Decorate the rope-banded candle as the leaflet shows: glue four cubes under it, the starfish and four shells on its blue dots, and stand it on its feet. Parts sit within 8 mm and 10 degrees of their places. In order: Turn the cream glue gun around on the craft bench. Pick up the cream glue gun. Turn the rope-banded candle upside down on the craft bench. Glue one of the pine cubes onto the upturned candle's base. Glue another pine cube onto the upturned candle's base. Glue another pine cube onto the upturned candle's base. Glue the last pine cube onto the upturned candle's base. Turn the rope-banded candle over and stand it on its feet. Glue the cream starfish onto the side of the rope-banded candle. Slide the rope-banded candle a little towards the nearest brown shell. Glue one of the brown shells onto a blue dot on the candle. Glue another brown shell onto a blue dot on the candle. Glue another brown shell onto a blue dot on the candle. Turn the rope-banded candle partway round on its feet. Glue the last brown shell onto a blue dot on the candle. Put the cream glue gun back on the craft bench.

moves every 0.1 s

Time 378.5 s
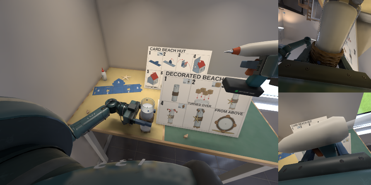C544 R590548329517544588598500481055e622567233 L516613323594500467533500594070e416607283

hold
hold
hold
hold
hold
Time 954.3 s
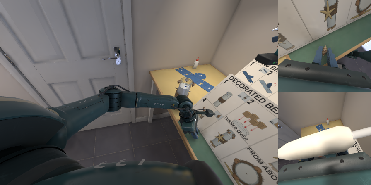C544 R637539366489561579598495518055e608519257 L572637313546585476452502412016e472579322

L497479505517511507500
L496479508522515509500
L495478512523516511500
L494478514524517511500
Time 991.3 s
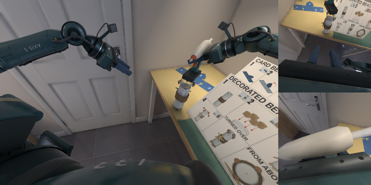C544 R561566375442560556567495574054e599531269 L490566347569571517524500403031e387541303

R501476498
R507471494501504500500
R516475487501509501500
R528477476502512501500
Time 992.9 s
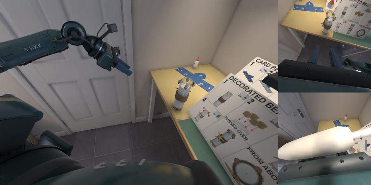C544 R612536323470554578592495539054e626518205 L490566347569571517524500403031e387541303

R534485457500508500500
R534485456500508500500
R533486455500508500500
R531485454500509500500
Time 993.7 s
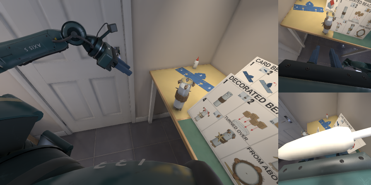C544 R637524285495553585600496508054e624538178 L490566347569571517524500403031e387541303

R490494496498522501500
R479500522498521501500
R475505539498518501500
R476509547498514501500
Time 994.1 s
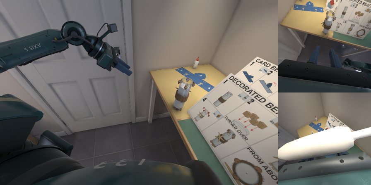C544 R631524291519555582598497479054e625533181 L490566347569571517524500403031e387541303

R479510549498512501500
R483510551498510501500
R485510553499510501500
R488511554499509501500
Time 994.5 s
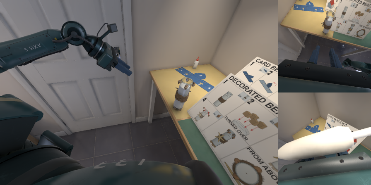C544 R622528312531556577593498464054e625516199 L490566347569571517524500403031e387541303

R490511553498509500500
R492510554498508500500
R493510555498508500500
R495510555498508501500
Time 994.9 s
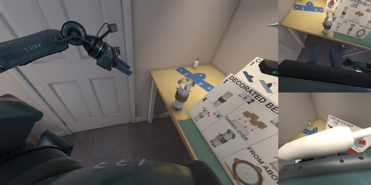C544 R618534335539558571588497453054e620506224 L490566347569571517524500403031e387541303

R496510555499508501500e475493559
R497510554499508500500e471498557
R498510551498507500500e469504555
R499508543498506500500
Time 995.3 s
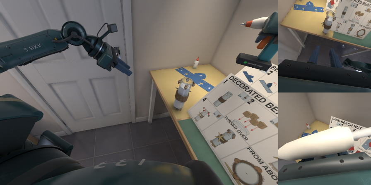C544 R616539358546560565583496444054e608506248 L490566347569571517524500403031e387541303

R500505531499504500500
R501502516
R501499505500501500500
hold
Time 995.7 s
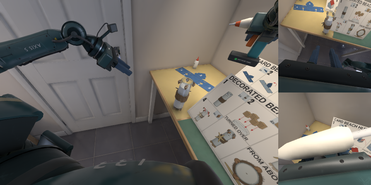C544 R616540366549561563581496441054e602508257 L490566347569571517524500403031e387541303

hold
hold
B504503502
B512509505
B521517509
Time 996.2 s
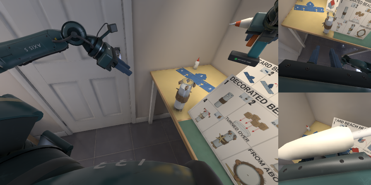C544 R616540366549560563581496441054e602508258 L490565347569571517524501403031e386541304

B528524513
B534529516
B539532518
B543535520
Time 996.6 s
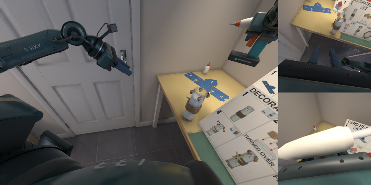C544 R616540366549561563581496441054e602508257 L490566347569571517524500403031e387541303

B544536521
B543536520
B540533519
B537530517
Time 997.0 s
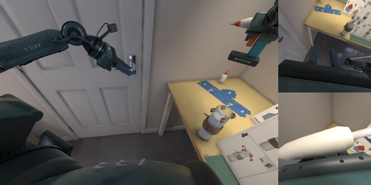C544 R616540366549561563581496441054e602508256 L490566347569571517524500403031e387541302

B531526515
B524520511
B516513508
B508506504
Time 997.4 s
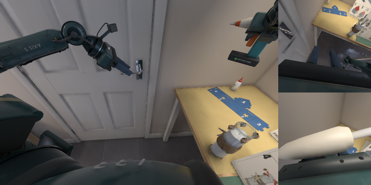C544 R616540366549561562581495441054e602508256 L490566347569571517524500403031e387541302

R501498497501500501500
hold
hold
hold
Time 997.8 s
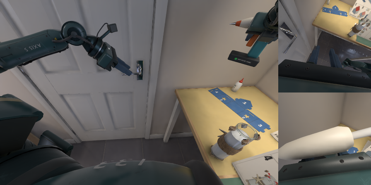C544 R616540366548561563581497441054e602508257 L490566347569571517524500403031e387541303

hold
hold
hold
R500513501500502500500
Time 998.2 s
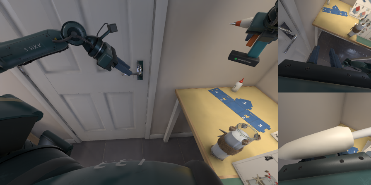C544 R616540366549561563581497441054e602508257 L490566347569571517524500403031e387541303

R501529503500504500500
R501543505500506500500
R501547505500507500500
R501551504500507500500
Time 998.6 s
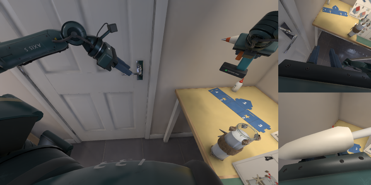C544 R617559368554560558575497434054e601515261 L490566347569571517524500403031e387541303

R502550502500507500500
R501551501499507500500
R501551501499507500500e490524516
R500551501500507500500e488525516
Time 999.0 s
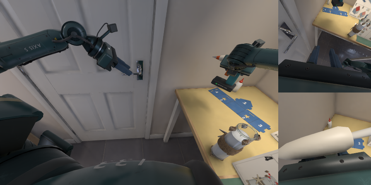C544 R617581369560561552568496427054e598525268 L490566347569571517524500403031e387541303

R501550500500507499500
R501550499500506500500
R501550499500504500500
R500550500e493539506 Le500499500
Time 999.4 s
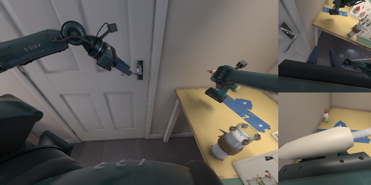C544 R618603369564560548562496422054e594538273 L490566347569571517524500403031e387541303

R499549500e492539505
R500542499e491531504
R500531499e491521503
R499517500
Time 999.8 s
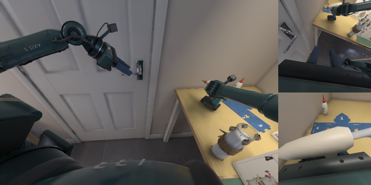C544 R618619369564560548562496422054e590552275 L490566347569571517524500403031e387541303

hold
hold
R500498499
hold
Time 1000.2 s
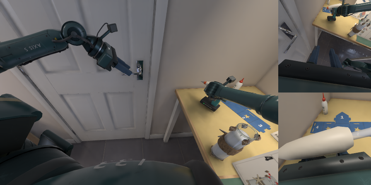C544 R617620369564560548563496422054e589553275 L490566347569571517524500403031e387541303

hold
R500500500
R500502500
R499504500
R499504500
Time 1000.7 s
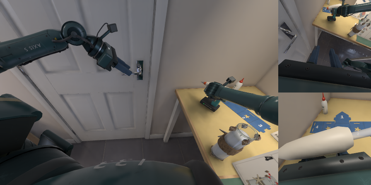C544 R618621369564560548563496422054e589554275 L490566347569571517524500403031e387541303

R500504500
R500504500
R500504500
R499504500
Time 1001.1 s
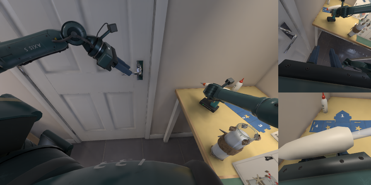C544 R617623369564560548563496422054e588555275 L490566347569571517524500403031e387541303

R500499499
hold
hold
hold
R500499500
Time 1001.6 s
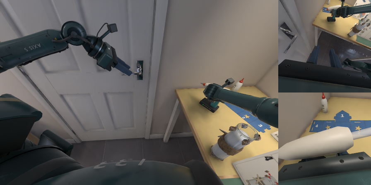C544 R617623369564560548563496422054e588555275 L490566347569571517524500403031e387541303

hold
R500500500500500500510
R500500500500500500507
R500501500500500500504
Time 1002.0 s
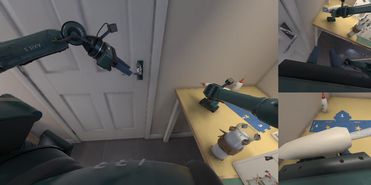C544 R618623369564560548562496422061e588556275 L490566347569571517524500403031e387541303

R500501500
R500501500500500500505
R500502499
R500502500500500500508
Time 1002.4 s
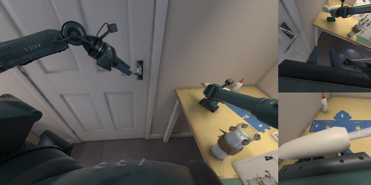C544 R618623369564560548562496422072e588556275 L490566347569571517524500403031e387541303

R500502500
R498501499
R491496493
R484490488
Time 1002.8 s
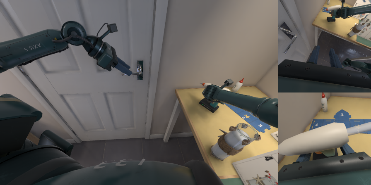C544 R615622367564560548563496422075e589555275 L490566347569571517524500403031e387541303

R480485485
R479484484
R482481486
R484478488
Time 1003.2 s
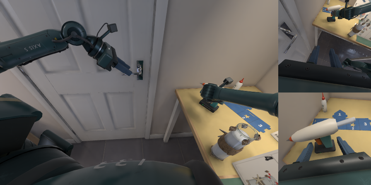C544 R607615361564560548563496422075e594546273 L490566347569571517524500403031e387541303

R486475490
R488473491
R491471494
R493471495e503478496
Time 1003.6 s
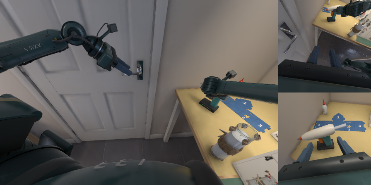C544 R603604358564560548562496422075e598538271 L490566347569571517524500403031e387541303

R495470496
R496471497
R498474498
R499478499
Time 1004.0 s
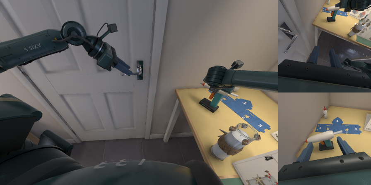C544 R601592357564560548562496422075e599530269 L490566347569571517524500403031e387541303

R499487500
hold
hold
hold
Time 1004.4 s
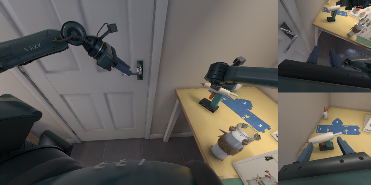C544 R601590357564560548562496422075e599528268 L490566347569571517524500403031e387541303

R500500500
hold
hold
hold
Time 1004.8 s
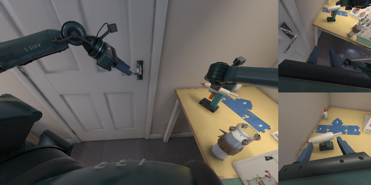C544 R601590357564560548562496422075e599528268 L490566347569571517524500403031e387541303

hold
hold
hold
hold
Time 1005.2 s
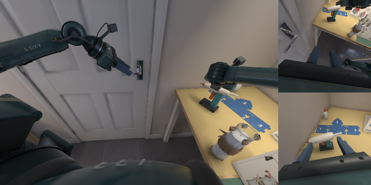C544 R601590357564560548562496422075e599528268 L490566347569571517524500403031e387541303

done
